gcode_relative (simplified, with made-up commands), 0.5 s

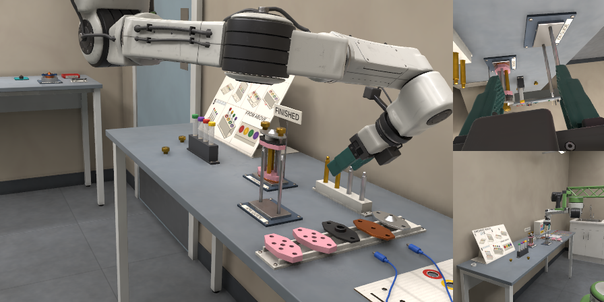R 757 -209 986, -20 68 -71, -96 -28 0, 59. Base. Camera 144 -970 1277, 39 88 -27, 92 -40 3

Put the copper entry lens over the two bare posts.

G91 G1 X53.6 Y-40.9 Z-64.6 A4.6 B1.1 C-7.8 S59.0
